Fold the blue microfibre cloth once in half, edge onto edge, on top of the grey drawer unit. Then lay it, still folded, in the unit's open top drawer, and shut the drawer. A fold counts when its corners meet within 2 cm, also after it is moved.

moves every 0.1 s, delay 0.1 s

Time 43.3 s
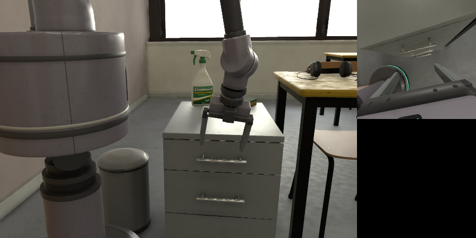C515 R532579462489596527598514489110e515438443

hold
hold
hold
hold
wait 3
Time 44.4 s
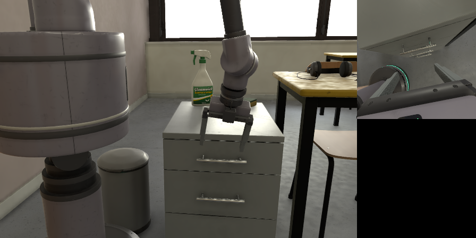C515 R532579462489596527598514489110e515438443

done
